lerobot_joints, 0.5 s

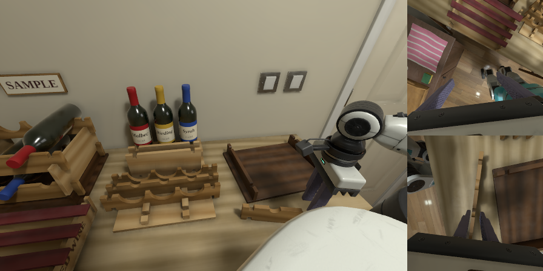R joints 97 135 -92 141 89 -96 -35, 145 -467 94, 1 -1 -100, 65 -76 1, 28. L joints -10 126 44 109 135 -103 42, 320 301 359, 0 0 -100, 0 -100 0, 128. Torso joints 383. Base. Head -43 34. Camera 135 -60 511, 61 -56 -56, -68 -73 0
{"right_j1.pos": 97.3, "right_j2.pos": 135.5, "right_j3.pos": -91.8, "right_j4.pos": 140.6, "right_j5.pos": 88.9, "right_j6.pos": -95.8, "right_j7.pos": -35.1, "right_grip.pos": 22, "left_j1.pos": -9.6, "left_j2.pos": 125.9, "left_j3.pos": 44.4, "left_j4.pos": 109.2, "left_j5.pos": 135.2, "left_j6.pos": -103.0, "left_j7.pos": 42.2, "left_grip.pos": 100, "t1.pos": 383.4, "forward.pos": 0.0, "left.pos": 0.0, "turn_left.pos": 0.0, "pan.pos": -42.9, "tilt.pos": 34.3}

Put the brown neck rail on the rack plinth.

{"right_j1.pos": 97.1, "right_j2.pos": 136.1, "right_j3.pos": -92.4, "right_j4.pos": 140.7, "right_j5.pos": 88.5, "right_j6.pos": -95.4, "right_j7.pos": -36.9, "right_grip.pos": 22, "left_j1.pos": -9.6, "left_j2.pos": 125.9, "left_j3.pos": 44.5, "left_j4.pos": 109.2, "left_j5.pos": 135.2, "left_j6.pos": -103.0, "left_j7.pos": 42.2, "left_grip.pos": 100, "t1.pos": 383.2, "forward.pos": -0.1, "left.pos": 0.0, "turn_left.pos": 0.0, "pan.pos": -42.9, "tilt.pos": 34.3}
